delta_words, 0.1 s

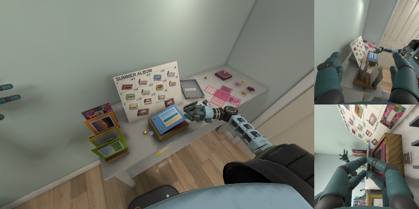R 162 495 373, -100 4 7, 5 99 10, 0, tips 19 -6 131, 19 7 130, -19 8 131, -19 -7 131. L -428 228 214, 83 15 53, 55 -26 -79, 112, tips 19 66 131, 19 -66 131, -19 -66 131, -19 66 131. Base. Head -20 49. Camera 591, 0 75 66, 100 0 0

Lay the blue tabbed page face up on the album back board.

R down 10 tipaway 0t500502499i500496498m500496498r500505498 L right 0 tipaway 0 B500500500
